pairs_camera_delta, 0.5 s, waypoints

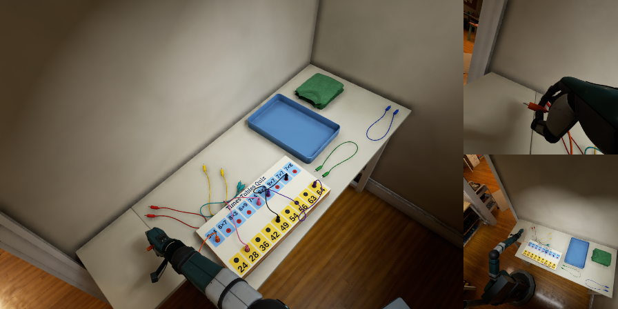R -270 316 1036, -32 50 80, -53 -80 29, 1, tips 17 35 105, 19 57 108, 6 45 63. Base. Camera 1098, -8 -61 -79

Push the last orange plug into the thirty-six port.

position x=+126 y=-42 z=-27 rotation rx=+16.8 ry=+7.0 rz=-13.8 grip=-1 thumb thumb_x=+2 thumb_y=+17 thumb_z=-10 index index_x=+3 index_y=-17 index_z=-11 middle middle_x=+0 middle_y=+0 middle_z=+0 | base forward=+0 left=+0 turn_left=+0.0
